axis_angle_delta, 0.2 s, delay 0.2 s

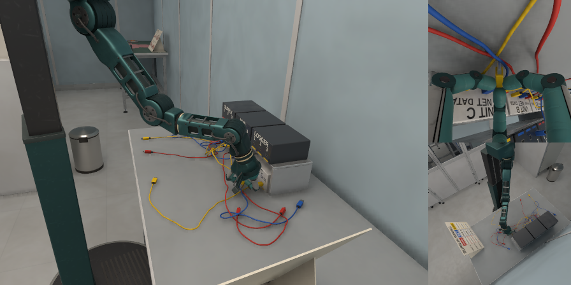R 457 -343 35, 34 44 -83, -16 90 41, 8, tips 0 -14 136, 12 7 137, -7 4 135. Base. Camera -112 -1034 596, 48 77 -42, 85 -52 3

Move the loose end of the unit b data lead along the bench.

position: -6.0 2.1 0.8; rotation: -0.51 -0.48 0.71 4.3; gripper: 0.0; thumb: 0.0 0.8 -0.5; index: -1.2 -0.7 -0.9; middle: 0.7 -0.4 -0.5
base: 0.0 0.0 0.0
